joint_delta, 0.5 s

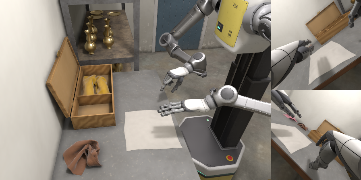R joints 41 16 -98 115 -29 -94 93, 428 107 85, 44 13 -89, 85 26 46, 46, tips 12 8 134, 16 93 136, 7 47 80, -11 43 71. L joints -23 50 -25 133 -16 -42 57, 432 323 83, 37 -4 -93, -92 9 -38, 40, tips 30 -104 101, 29 -155 105, 5 -165 110, -19 -156 105. Torso joints 788. Base. Camera 710 925 742, -9 -78 -61, -99 12 0

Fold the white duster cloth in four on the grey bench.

R506434491425480512512499t499500500i500500500m500500500r500500500 L426501591456482641513499t500500501i500500500m500500500r500500500 B500500500
